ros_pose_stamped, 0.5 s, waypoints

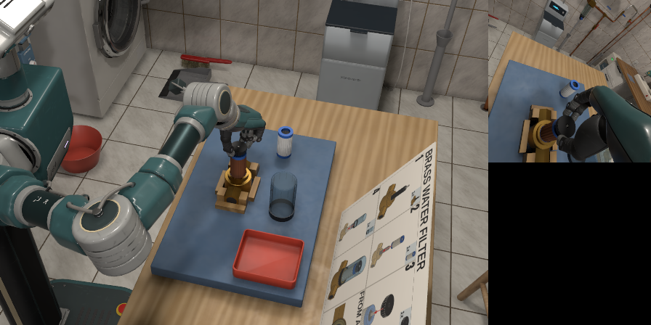R 490 91 167, 1 0 -100, 53 85 0, 30, tips 16 24 124, 24 69 125, 6 69 126, -10 42 57, -22 42 51. Camera 628 -849 1061, -9 70 -70, 99 15 1
pose: {position: {x: 0.4899, y: 0.0909, z: 0.1671}, orientation: {x: 0.274, y: 0.962, z: 0.000, w: 0.004}}
gripper: {position: 0.0302}
thumb: {thumb_x: 0.0155, thumb_y: 0.0240, thumb_z: 0.1242}
index: {index_x: 0.0237, index_y: 0.0691, index_z: 0.1254}
middle: {middle_x: 0.0059, middle_y: 0.0692, middle_z: 0.1257}
ring: {ring_x: -0.0099, ring_y: 0.0415, ring_z: 0.0566}
little: {little_x: -0.0219, little_y: 0.0419, little_z: 0.0510}

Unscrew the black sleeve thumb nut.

pose: {position: {x: 0.4893, y: 0.0909, z: 0.1680}, orientation: {x: 0.415, y: 0.910, z: 0.001, w: -0.003}}
gripper: {position: 0.0416}
thumb: {thumb_x: 0.0159, thumb_y: 0.0170, thumb_z: 0.1243}
index: {index_x: 0.0239, index_y: 0.0760, index_z: 0.1253}
middle: {middle_x: 0.0059, middle_y: 0.0770, middle_z: 0.1257}
ring: {ring_x: -0.0100, ring_y: 0.0412, ring_z: 0.0578}
little: {little_x: -0.0211, little_y: 0.0410, little_z: 0.0522}
